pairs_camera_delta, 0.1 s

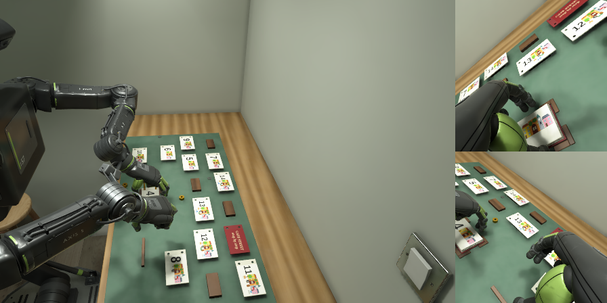R -202 187 877, -25 64 73, 81 -28 52, 60, tips 15 9 124, 23 84 126, 6 84 125, -10 40 66, -21 39 60. L -253 154 1079, -5 84 53, -97 8 -22, 60, tips 15 -9 124, 23 -84 125, 6 -85 125, -10 -40 66, -22 -39 58. Base. Camera 1587, 6 -84 -53

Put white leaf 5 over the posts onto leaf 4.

R: position x=+0 y=+0 z=+0 grip=+1 thumb thumb_x=+0 thumb_y=+0 thumb_z=+0 index index_x=+0 index_y=+0 index_z=+0 middle middle_x=+0 middle_y=+0 middle_z=+0 ring ring_x=+0 ring_y=+0 ring_z=-1 little little_x=+0 little_y=+0 little_z=+0 | L: position x=+2 y=-18 z=-11 grip=-1 thumb thumb_x=+0 thumb_y=+0 thumb_z=+0 index index_x=+0 index_y=+0 index_z=+0 middle middle_x=+0 middle_y=+0 middle_z=+0 ring ring_x=+0 ring_y=+0 ring_z=+0 little little_x=+0 little_y=+0 little_z=+0 | base forward=+0 left=+0 turn_left=+0.0
